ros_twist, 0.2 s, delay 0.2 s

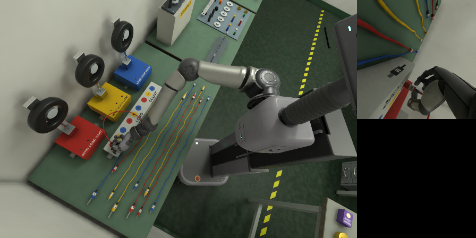R 648 30 72, 89 -12 -44, 16 99 5, 7, tips 11 25 90, 15 52 92, 5 38 53, -8 36 47. Base. Camera 474 205 891, -15 -36 -92, -99 -2 17

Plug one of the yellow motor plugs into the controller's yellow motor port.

twist: {linear: {x: -0.135, y: -0.094, z: 0.079}, angular: {x: -0.28, y: 0.41, z: 0.25}}
gripper: {position: 0.012}
thumb: {thumb_x: 0.005, thumb_y: 0.004, thumb_z: 0.003}
index: {index_x: 0.000, index_y: 0.000, index_z: 0.000}
middle: {middle_x: 0.000, middle_y: -0.002, middle_z: 0.013}
ring: {ring_x: 0.000, ring_y: -0.005, ring_z: 0.020}
cmd_vel: {linear: {x: 0.000, y: 0.000}, angular: {z: 0.00}}
